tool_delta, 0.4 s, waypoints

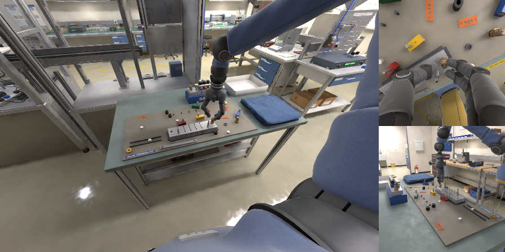R 134 484 589, 0 100 0, 95 0 -32, 18, tips 0 -21 176, 15 20 178, -15 20 178. Base. Head -19 44. Camera 586, 0 70 72, 100 0 0

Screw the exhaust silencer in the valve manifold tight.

R496501499500500407501t500499500i500500500m500500500 B500500500
